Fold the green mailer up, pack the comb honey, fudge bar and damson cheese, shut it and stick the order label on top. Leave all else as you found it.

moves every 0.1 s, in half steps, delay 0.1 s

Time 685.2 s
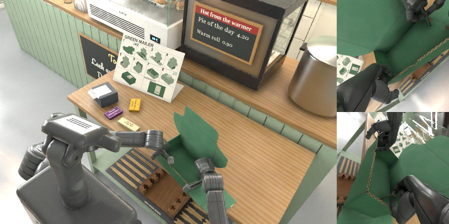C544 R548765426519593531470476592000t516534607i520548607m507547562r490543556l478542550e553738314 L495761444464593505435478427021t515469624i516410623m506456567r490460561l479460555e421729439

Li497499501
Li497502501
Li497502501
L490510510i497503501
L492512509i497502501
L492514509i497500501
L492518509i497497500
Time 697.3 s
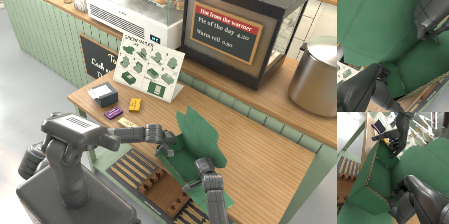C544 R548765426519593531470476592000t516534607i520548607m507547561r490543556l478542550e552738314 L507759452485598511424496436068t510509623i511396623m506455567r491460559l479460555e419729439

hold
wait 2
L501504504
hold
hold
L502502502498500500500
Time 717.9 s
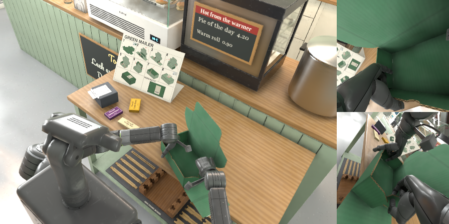C544 R548764426516595527470478593000t516534607i520548608m507546562r490543556l478542550e554737315 L509765456469595496451481415056t515499625i518400626m506455567r491463557l478460555e433727436

R498522498503502496500 L495504497498488500500t503498501
R500524498 L496500497500488500500t503499500
R503524496500500498500 L498498498500490500500t502500500
L502490500
L505480503
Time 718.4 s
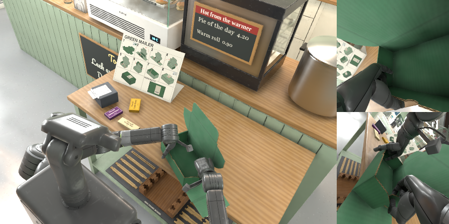C544 R547765426520593530469476592000t516534607i520548608m507546562r490543556l478542550e553738314 L508765456470595494457481412055t517498626i519400626m506455567r491462558l479460555e435728435

L508474510498504498500
L509474514497510495500
L507476518493516493500t500499500i500498499
L507480518491520492500
L504488519493524493500
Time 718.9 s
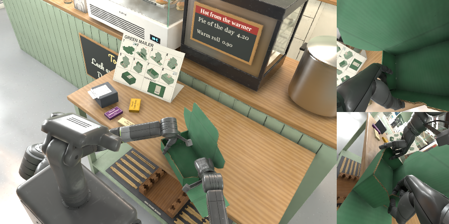C544 R547765426520593530469476592000t516534607i520548608m507546562r490543556l478542550e553738314 L510759458473596493450480416055t518498626i519401626m506455567r491462558l479460555e434725437

L502494519493526493500
L501496516493528494500
L499496516495528495500
L499498516495528495500
L497500516495528495500t501498500
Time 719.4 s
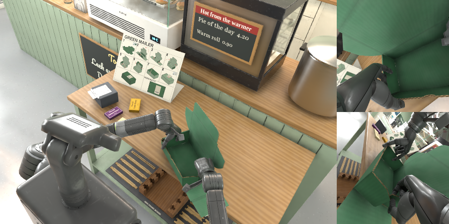C544 R547765426520593530469477592000t516534607i520548608m507546562r490543556l478542550e553738314 L510757462476597494430479432055t518498626i519400625m506455567r491462558l479460555e429724440

L497502516493528494500t501497500
L495502515495526497500t501497500
L496504511496516499500t500497500
L497508504
L498512502500500502500
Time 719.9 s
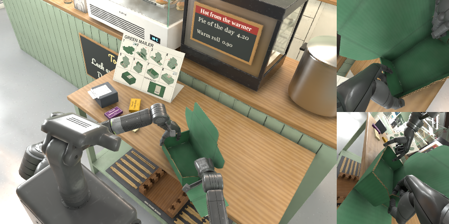C544 R547765426520593530469477592000t516534607i520548608m507546562r490543556l478542550e553738314 L509758465478597495417479448053t519495625i519400625m506455567r491462558l479460555e425723442

L496512501
L496514501499500504500t500499500
hold
hold
R502518498497502504500 L498514500497490504500
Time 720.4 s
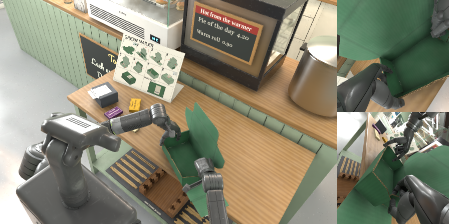C544 R547765426520593530469477592000t516534607i520548608m507546562r490543556l478542550e553738314 L509758465478598496417479449053t519495625i519399625m506455567r491462558l479460555e425724442

R502512498497502505500 L498516500497482504500e504500499
R504506499497500505500 L498516500497478504500
R504500499497500505500 L498518500497478504500
R504498501 L498518500497480504500
R504496501499502506500 L496520501497482505500
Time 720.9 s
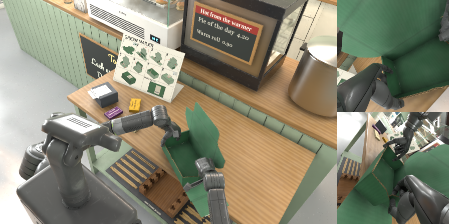C544 R548765426517594528470478593000t516534607i520548608m507546562r490543556l478542550e553737315 L510758464480598493424480438053t517496625i521401626m506456567r491462558l479460555e426723441

L493524503497486505500i497497499
L489530502i497497499
L487534503
L487538503
L485542503
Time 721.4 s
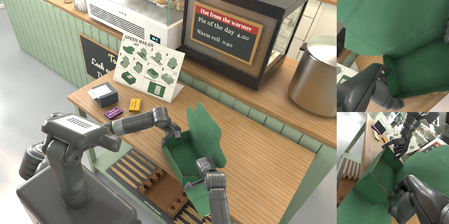C544 R548764425516595527471478593000t516534607i520548608m507546562r490543556l478542550e554737315 L511758464481598492427481434052t517496625i522402626m506456567r491462558l479460555e426724441

R499500504 L485546503
hold
hold
hold
L485538503492494511500
L487532503492492511500
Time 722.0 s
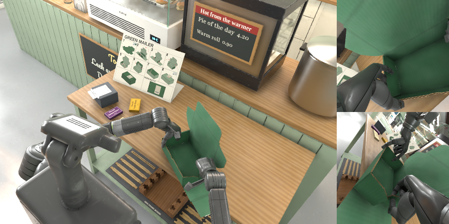C544 R548764425516595527471478593000t516534607i520548608m507546562r490543556l478542550e554737315 L511758464482598494427483434052t517497625i522403626m506456566r491462558l479460555e426725441

L489526504492488509500
L489520504494486509500
L491516502494486509500
L491514504494488507500
L491514504
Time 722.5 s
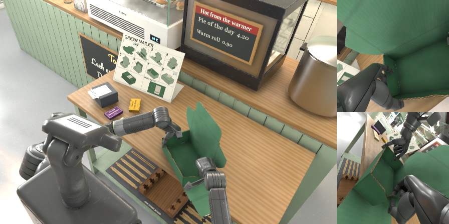C544 R548764426515595527471478593000t516534607i520548608m507546562r490543556l478542550e554737315 L511758464481598491431480431053t516497625i523402626m506456567r491462558l479460555e427724440

hold
hold
L491510504497492505500
L491506504497490505500
L491504506497488504500i495498499
L491502506499490504500
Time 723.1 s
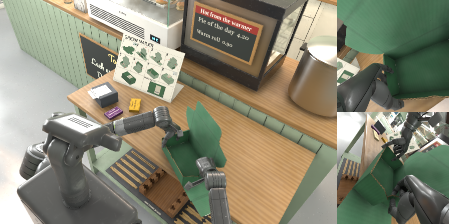C544 R548764426515595527471478593000t516534607i520548608m507546562r490543556l478542550e554737315 L511758464480597489433478429054t516497625i523401626m506455568r491462558l479460555e428724440

L493502505499492504500
hold
hold
L493508503
L491514502500496502500
L491520502500498502500
